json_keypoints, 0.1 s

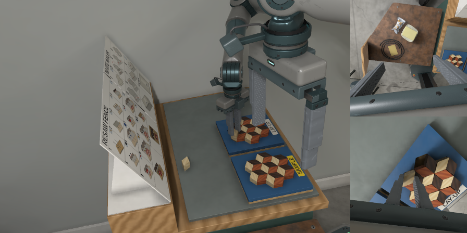R 397 -420 75, 0 0 -100, -97 -26 0, 26. L 647 197 549, 0 0 -100, 0 -100 0, 128. Base. Camera 965 610 955, -26 -79 -56, -91 39 -13
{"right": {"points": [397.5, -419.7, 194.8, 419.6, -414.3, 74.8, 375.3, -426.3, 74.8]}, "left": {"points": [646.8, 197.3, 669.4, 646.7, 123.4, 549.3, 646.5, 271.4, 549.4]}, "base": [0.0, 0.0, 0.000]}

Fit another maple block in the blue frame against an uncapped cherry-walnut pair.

{"right": {"points": [398.3, -419.5, 184.6, 426.6, -412.0, 64.5, 369.8, -427.9, 64.7]}, "left": {"points": [646.5, 197.2, 669.6, 646.3, 123.2, 549.6, 646.2, 271.2, 549.6]}}
